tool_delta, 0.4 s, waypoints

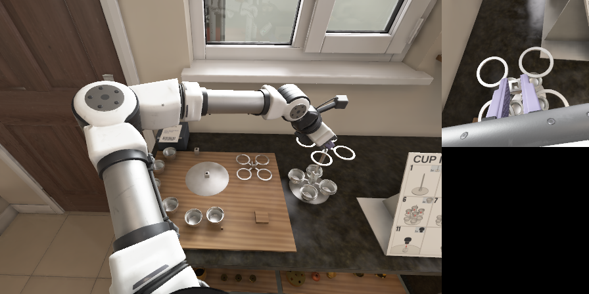R 307 406 458, 68 71 21, 29 1 -96, 18. Base. Head -15 43. Camera 636, 0 68 73, 100 0 0

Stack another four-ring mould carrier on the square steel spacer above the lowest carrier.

R504500517500500500482 B500500500
